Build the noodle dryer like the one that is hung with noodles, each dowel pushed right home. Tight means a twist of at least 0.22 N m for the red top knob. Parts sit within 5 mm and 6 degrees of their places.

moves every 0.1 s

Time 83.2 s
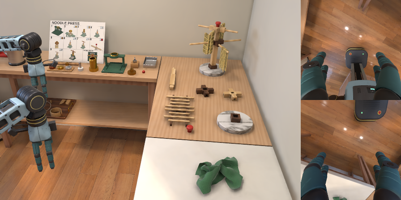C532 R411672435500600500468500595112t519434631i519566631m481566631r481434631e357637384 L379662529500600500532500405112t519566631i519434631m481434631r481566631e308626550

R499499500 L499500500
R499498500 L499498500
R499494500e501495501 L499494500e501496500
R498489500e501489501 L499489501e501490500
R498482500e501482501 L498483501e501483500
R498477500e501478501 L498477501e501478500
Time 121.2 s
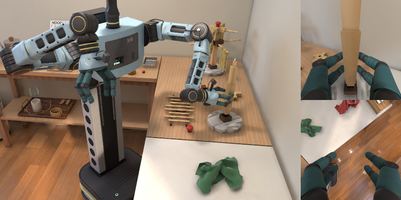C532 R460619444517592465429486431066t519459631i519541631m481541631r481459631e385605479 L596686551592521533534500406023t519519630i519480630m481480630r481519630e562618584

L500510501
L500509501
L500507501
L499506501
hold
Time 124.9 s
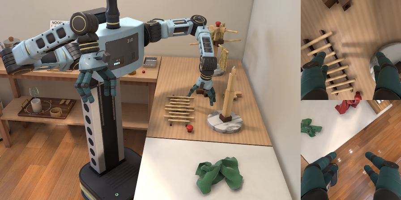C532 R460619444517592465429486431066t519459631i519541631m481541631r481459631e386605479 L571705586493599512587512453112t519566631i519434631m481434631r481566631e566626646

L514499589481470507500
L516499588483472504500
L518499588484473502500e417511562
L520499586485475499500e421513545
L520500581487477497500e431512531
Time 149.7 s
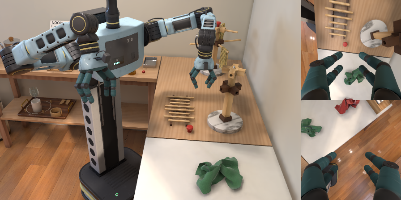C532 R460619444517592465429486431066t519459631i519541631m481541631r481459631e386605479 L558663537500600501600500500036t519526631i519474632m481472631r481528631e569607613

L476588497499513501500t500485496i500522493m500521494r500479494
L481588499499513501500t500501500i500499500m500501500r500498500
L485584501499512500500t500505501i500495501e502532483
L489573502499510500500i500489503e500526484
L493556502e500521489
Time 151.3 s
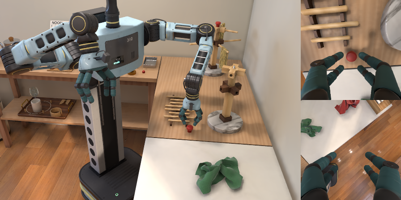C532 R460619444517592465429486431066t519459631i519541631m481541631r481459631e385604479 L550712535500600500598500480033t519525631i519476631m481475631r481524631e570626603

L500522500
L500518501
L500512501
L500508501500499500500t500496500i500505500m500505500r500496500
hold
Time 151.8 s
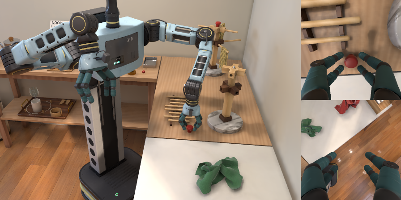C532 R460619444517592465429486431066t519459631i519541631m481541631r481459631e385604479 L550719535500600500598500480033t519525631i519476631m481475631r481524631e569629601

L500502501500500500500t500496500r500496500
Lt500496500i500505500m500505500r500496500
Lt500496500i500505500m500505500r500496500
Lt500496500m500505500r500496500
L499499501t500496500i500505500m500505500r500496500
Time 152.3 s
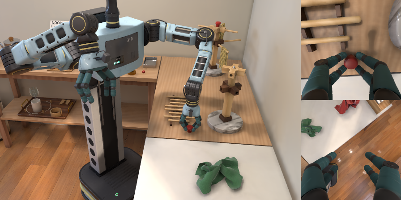C532 R460619444517592465429486431066t519459631i519541631m481541631r481459631e385604479 L550720535500600500598500480019t519518631i519483631m481483631r481518631e569630601

Lt500496500i500505500m500505500r500496500
Lt500496500i500505500m500505500r500496500
Lt500496500i500505500m500505500r500496500
Lt500499500i500501500m500501500r500499500
Lt500497499i500506498m500506498r500494498
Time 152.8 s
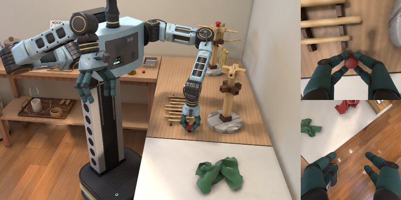C532 R460619444517592465429486431066t519459631i519541631m481541631r481459631e385604479 L550719535500600500598500480010t519514631i519488631m481487632r481515631e569630601

Lt500496498i500508496m500508496r500492497
L500494501
L500484501500499500500i500506497m500506497
L502467503499495500500
L505449506500488500500m500504498
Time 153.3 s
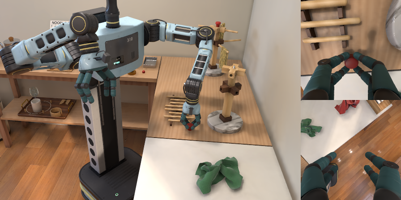C532 R460619443517592465429486431066t519459631i519541631m481541631r481459631e385604479 L550715535500600500598500481007t519513630i519490630m481490630r481513631e570628602

L508433509500481500500e504470523
L511423511500476500500e502466525
L514419512500471500500e500466526
L516418512501468500500e498468524
L519419511501464501500e497472522
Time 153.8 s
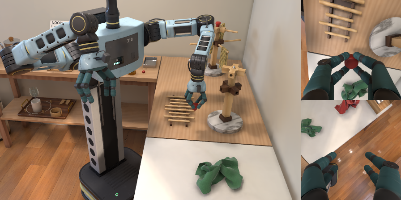C532 R460619444517592465429486431066t519459631i519541631m481541631r481459631e386605479 L555685539500600499599500515007t519513630i519490630m481489630r481513631e571615613

L522421510501461501500e495473517
L527424509501458501500
L531426509501456500500
L537431510501454500500
L543435511501453500500
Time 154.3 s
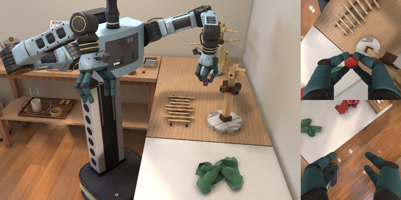C532 R460619444517592465429486431066t519459631i519541631m481541631r481459631e386605479 L566654543500600500574500567007t519513630i519490630m481489630r481513631e568605619

L550442513501452500500
L556449516501453500500
L559458519500456499500
L559468521500460499500
L550480520500468499500
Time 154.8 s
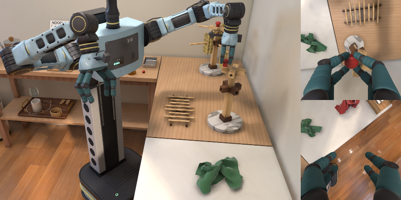C532 R460619444517592465429486431066t519459631i519541631m481541631r481459631e386605479 L588634548499600500520500598007t519513630i519490630m481489630r481513631e567600619

L535493515500477499500
L520502509500486499500e500499499
L509505505e500499500
L503504502
hold
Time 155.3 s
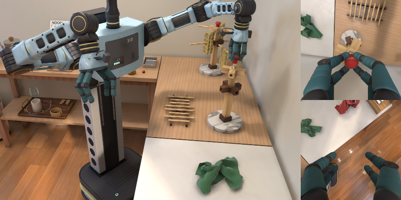C532 R460619444517592465429486431066t519459631i519541631m481541631r481459631e386605479 L598634552499600500498500600007t519513630i519490630m481489630r481513631e566599619

L500501501500500499500
hold
hold
hold
L499502501
L499504500m500504499r500493497
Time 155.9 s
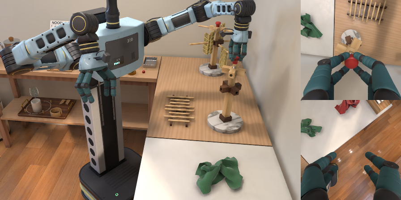C532 R460619444517592465429486431066t519459631i519541631m481541631r481459631e386605479 L598634552500600500498500600007t519513630i519490630m481489630r481513631e566599619

L499506500
L499507500
L499507501
L499507501
L499506502
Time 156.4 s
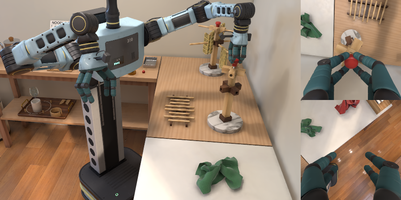C532 R460619444517592465429486431066t519459631i519541631m481541631r481459631e386605479 L598637552500600500498500600007t519513630i519489630m481489630r481513630e567600620

L499504501
L499502501
L499501501
hold
hold
hold
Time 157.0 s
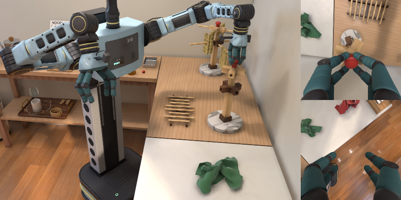C532 R460619444517592465429486431066t519459631i519541631m481541631r481459631e386605479 L598638552500600500498500600007t519513630i519489630m481489630r481513630e567601620

L500501501500507500500
L500502501500516500500
L500501501500529500500
L499500501500540500500
L499500501500552500500
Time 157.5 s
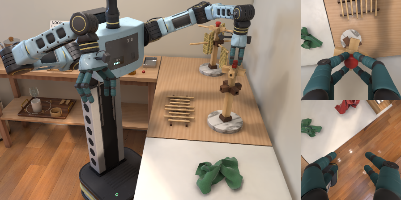C532 R460619444517592465429486431066t519459631i519541631m481541631r481459631e386605479 L598639552500600500532500595007t519512630i519489630m481489630r481513630e567602620

L499500501500562500500
L499500501500568500500
L499500501500571500500e501501498
L500500501500572500500
L500500501500572500500
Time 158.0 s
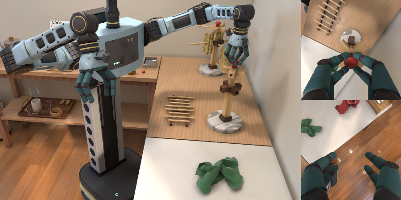C532 R460619444517592465429486431066t519459631i519541631m481541631r481459631e386605479 L598639552500600500596500528007t519512630i519489630m481489630r481513630e568603620

L500500501500572500500
L500500501500572500500
L499500501500572500500
L499500501500572500500
L499500501500572500500e500501499
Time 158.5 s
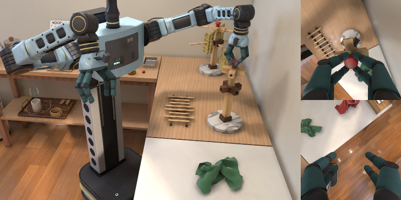C532 R460619444517592465429486431066t519459631i519541631m481541631r481459631e385605479 L598639552500600500574500432007t519512630i519489630m481489630r481513630e569605620

L499500501500572500500
L499500501500572500500
L499500501500572500500
L500500501500572500500
L500500501500572500500
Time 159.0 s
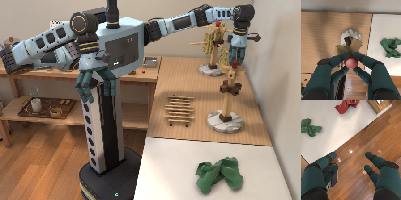C532 R460619444517592465429486431066t519459631i519541631m481541631r481459631e386605479 L598639552500600501481501402007t519512630i519489630m481489630r481513630e569606619

L500500501499572500500e500501500
L499500501500572500500
L499500501500572500500
L499500501500572500500
L499500501500572500500
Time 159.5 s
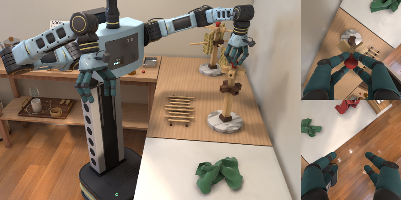C532 R460619444517592465429486431066t519459631i519541631m481541631r481459631e386605479 L598639552500600500406500466007t519512630i519489630m481489630r481513630e569607619

L499500501500572501500
L500500501500572500500
L500500501500571500500e501501497
L500500501500565500500
L499500501500557500500
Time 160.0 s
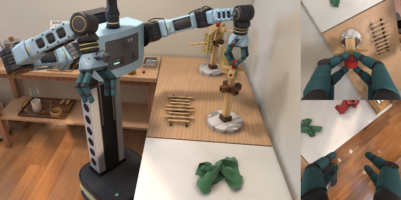C532 R460619444517592465429486431066t519459631i519541631m481541631r481459631e386605479 L598639552500600500420500559007t519512630i519489630m481489630r481513630e569608619

L499500501500545500500
L499500501500533500500
L499500501500520500500
hold
hold
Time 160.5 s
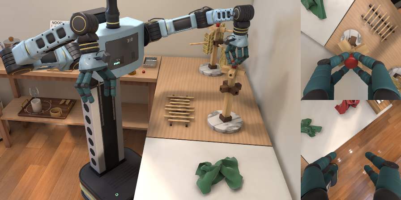C532 R460619444517592465429486431066t519459631i519541631m481541631r481459631e386605479 L598639552500600500447500585007t519512630i519489630m481489630r481513630e570608619

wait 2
Lt499498500i501504499m501503499r501495498
L500500501500498500500t500499500i500501500m500501500r500498500
L500500501500492500500t500501500i500499500m500499500r500501500
L500500501500484500500t500503500i500497500m500497500r500503500
L499501501500472500500t500505500i500495500m500495500r500505500
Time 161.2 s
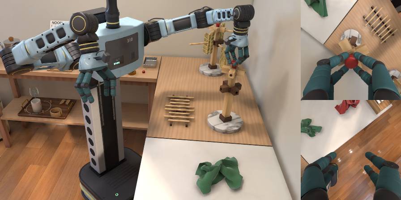C532 R460619444517592465429486431066t519459631i519541631m481541631r481459631e386605479 L598639552500600500438500579011t519514630i519487631m481487631r481514630e570608619

L499501501500460500500t500508500i500491500m500491500r500508500e499497500
L499500501500447500500t500508500i500490500m500492500r500508500
L499499501500437500500t500504500i500494500m500495500r500505500
L499499501499431500500r500501500
L499500501499428500500t500499501
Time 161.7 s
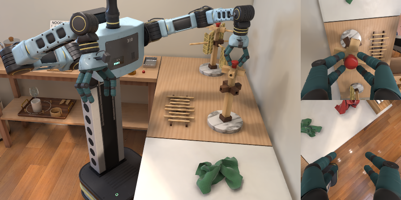C532 R460619444517592465429486431066t519459631i519541631m481541631r481459631e386605479 L598639552500600500401500510027t519522630i519478631m481479631r481522630e569608619

L499500501500427500500
L500500501500427500500e498495501
L500500501500427500500
L499500501500427499500r500500501
L499499501500427499500
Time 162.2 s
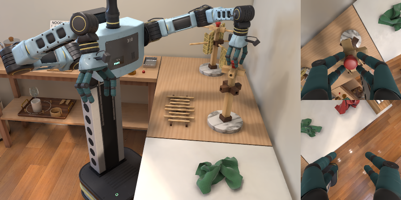C532 R460619444517592465429486431066t519459631i519541631m481541631r481459631e386605479 L598640552500600500441500419026t519521631i519478631m481479631r481521631e569606620

L499500501500427499500
L499500501500427500500
L499500501500427500500
L499499501500427500500e498494499
L499499501500427500500
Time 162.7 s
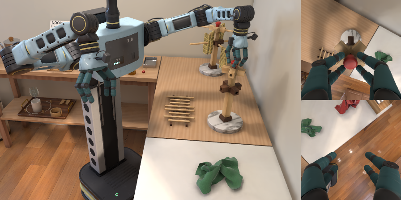C532 R460619444517592465429486431066t519459631i519541631m481541631r481459631e386605479 L598640552500600500540500408026t519521631i519478631m481479631r481521631e569606620

L499499501500427500500
L500500501500427500500
L500500501500427499500
L500500501500427500500
L499500501500427500500
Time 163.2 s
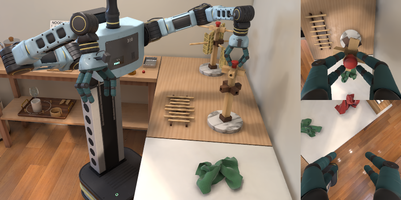C532 R460619444517592465429486431066t519459631i519541631m481541631r481459631e386605479 L598640552500600500599500488026t519521631i519478631m481479631r481521631e568604620

L499500501500427500500
L499500501500427500500e498495499
L499500501500427500500
L499500501500427500500
L499500501500428500500t500494500i500504501m500504501r500494500
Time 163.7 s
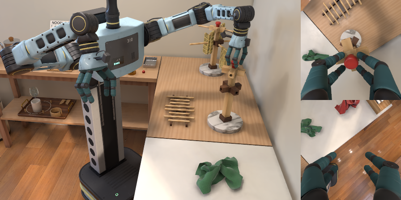C532 R460619444517592465429486431066t519459631i519541631m481541631r481459631e386605479 L598640552500600500561500579026t519521631i519478631m481479631r481521631e568603620

L499500502500434500500
L500499502500442500500i500504500m500504500
L500499502500455500500t500494500i500506500m500506500r500494500
L500500501500468500500t500494500i500506500m500506500r500494500
L499500501500488500500t500494500r500494500
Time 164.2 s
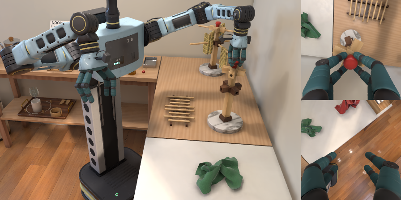C532 R460619444517592465429486431066t519459631i519541631m481541631r481459631e386605479 L598640552499600500495500600012t519513632i519485632m481485632r481513632e568602620

L499500501500506500500t500498499i500502499m500503499r500497499e499497500
L499500501500525500500t500495497i500507496m500508496r500493496
L499500501500540500500i500509496m500509496r500492496
L499500500499554500500
L499500501499564500500t499497499i500505498m500504498r500495498
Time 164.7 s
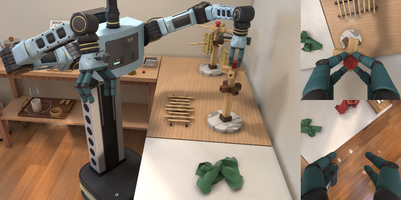C532 R460619444517592465429486431066t519459631i519541631m481541631r481459631e385605479 L598640552500600500540500592009t519511631i519486631m481487631r481512631e568602620

L499500501500569500500m500505498r500494498
L499499501500572500500t499496499i500506498m500506498
L499500501500573500500t499496498i500507497m500507497r500492497
L500499501500573500500e500501498
L499500501500573500500
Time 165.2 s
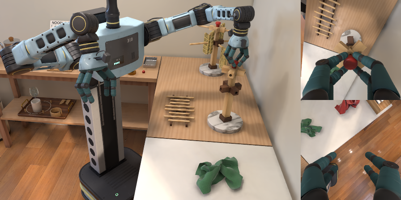C532 R460619444517592465429486431066t519459631i519541631m481541631r481459631e385605479 L598640552500600500599500514009t519511630i519486630m481487631r481512631e568604620

L499499501500573500500i500507498
L499499501500574500500
L499499501500574500500
L499499501500573500500
L499499501500573500500
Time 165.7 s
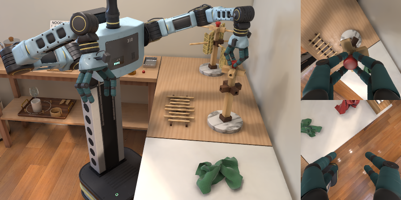C532 R460619444517592465429486431066t519459631i519541631m481541631r481459631e386605479 L598640552500600501562500421009t519511630i519486631m481487630r481512631e569605620

L499500501500573500500e500501499
L499500501499573500500
L499499501499573500500
L499499501500574500500
L500499501500574500500
